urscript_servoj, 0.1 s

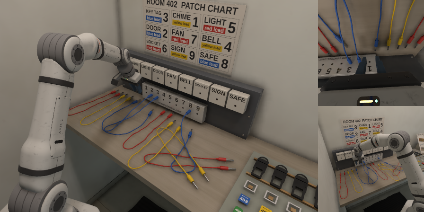R joints -1 26 89 -14 41 30, 713 -23 95, 41 -15 -90, 35 94 0, 26. Torso joints 361. Camera -184 -403 608, 81 23 -53, 29 -96 2
servoj([-0.0188, 0.4621, 1.5565, -0.2454, 0.7162, 0.5247])
rq_move(194)
set_torso([0.361])

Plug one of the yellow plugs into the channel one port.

servoj([-0.1025, 0.4654, 1.5721, -0.2686, 0.7151, 0.5983])
